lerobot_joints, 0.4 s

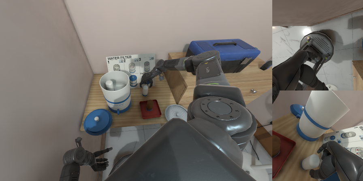R joints 69 67 -105 63 146 -44 -88, 444 -478 106, 0 0 -100, 63 77 0, 40, tips 15 9 124, 15 84 125, 6 43 74, -10 40 66, -21 39 60. L joints 1 12 -31 93 36 -91 114, 241 19 -18, -26 -83 -50, 12 -54 83, 96, tips 15 12 123, 21 -106 124, 4 -106 125, -13 -107 122, -28 -104 102. Torso joints 385. Base. Head -39 50. Camera 50 -52 733, 50 -41 -76, -63 -77 0
{"right_j1.pos": 68.9, "right_j2.pos": 67.4, "right_j3.pos": -105.0, "right_j4.pos": 62.5, "right_j5.pos": 146.2, "right_j6.pos": -44.3, "right_j7.pos": -88.4, "right_grip.pos": 42, "right_thumb_x.pos": 15.2, "right_thumb_y.pos": 8.7, "right_thumb_z.pos": 124.3, "right_index_x.pos": 15.5, "right_index_y.pos": 83.7, "right_index_z.pos": 125.4, "right_middle_x.pos": 6.3, "right_middle_y.pos": 43.4, "right_middle_z.pos": 74.1, "right_ring_x.pos": -9.7, "right_ring_y.pos": 40.0, "right_ring_z.pos": 66.1, "right_little_x.pos": -21.5, "right_little_y.pos": 39.4, "right_little_z.pos": 59.6, "left_j1.pos": 0.6, "left_j2.pos": 11.9, "left_j3.pos": -31.4, "left_j4.pos": 92.9, "left_j5.pos": 36.1, "left_j6.pos": -91.3, "left_j7.pos": 114.4, "left_grip.pos": 100, "left_thumb_x.pos": 15.1, "left_thumb_y.pos": 12.0, "left_thumb_z.pos": 123.1, "left_index_x.pos": 21.1, "left_index_y.pos": -105.7, "left_index_z.pos": 124.2, "left_middle_x.pos": 4.0, "left_middle_y.pos": -106.2, "left_middle_z.pos": 125.3, "left_ring_x.pos": -12.5, "left_ring_y.pos": -106.9, "left_ring_z.pos": 121.6, "left_little_x.pos": -28.1, "left_little_y.pos": -104.4, "left_little_z.pos": 102.2, "t1.pos": 385.3, "forward.pos": 0.0, "left.pos": 0.0, "turn_left.pos": 0.0, "pan.pos": -39.4, "tilt.pos": 49.7}

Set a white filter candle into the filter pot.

{"right_j1.pos": 63.7, "right_j2.pos": 66.1, "right_j3.pos": -99.9, "right_j4.pos": 60.3, "right_j5.pos": 145.3, "right_j6.pos": -44.4, "right_j7.pos": -89.6, "right_grip.pos": 31, "right_thumb_x.pos": 15.3, "right_thumb_y.pos": 15.1, "right_thumb_z.pos": 124.3, "right_index_x.pos": 15.5, "right_index_y.pos": 75.4, "right_index_z.pos": 125.4, "right_middle_x.pos": 6.3, "right_middle_y.pos": 43.5, "right_middle_z.pos": 73.9, "right_ring_x.pos": -9.7, "right_ring_y.pos": 40.0, "right_ring_z.pos": 66.2, "right_little_x.pos": -21.3, "right_little_y.pos": 39.4, "right_little_z.pos": 59.6, "left_j1.pos": 0.6, "left_j2.pos": 11.9, "left_j3.pos": -31.3, "left_j4.pos": 93.0, "left_j5.pos": 36.1, "left_j6.pos": -91.3, "left_j7.pos": 114.4, "left_grip.pos": 100, "left_thumb_x.pos": 15.1, "left_thumb_y.pos": 12.0, "left_thumb_z.pos": 123.1, "left_index_x.pos": 21.1, "left_index_y.pos": -105.7, "left_index_z.pos": 124.2, "left_middle_x.pos": 4.0, "left_middle_y.pos": -106.2, "left_middle_z.pos": 125.3, "left_ring_x.pos": -12.5, "left_ring_y.pos": -106.9, "left_ring_z.pos": 121.6, "left_little_x.pos": -28.1, "left_little_y.pos": -104.4, "left_little_z.pos": 102.2, "t1.pos": 384.9, "forward.pos": 0.0, "left.pos": 0.0, "turn_left.pos": 0.0, "pan.pos": -39.4, "tilt.pos": 49.7}
